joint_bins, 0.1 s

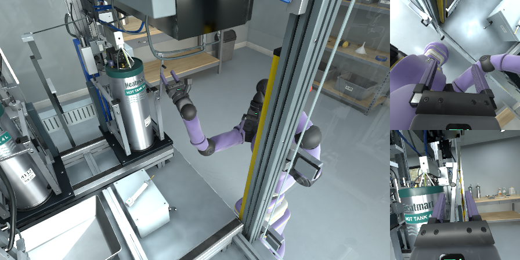R joints 91 7 7 84 -93 -50 17, 369 -374 1347, 0 -83 56, -100 0 -1, 38. L joints 168 3 -83 75 135 -116 117, 214 -30 1200, 37 14 -92, 56 -82 10, 68. Torso joints 264. Camera 784 412 1798, -44 -63 -65, -82 58 -1

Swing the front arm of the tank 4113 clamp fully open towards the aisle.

124 120 129 130 124 113 129 143 128 128 128 128 128 128 128 255 128
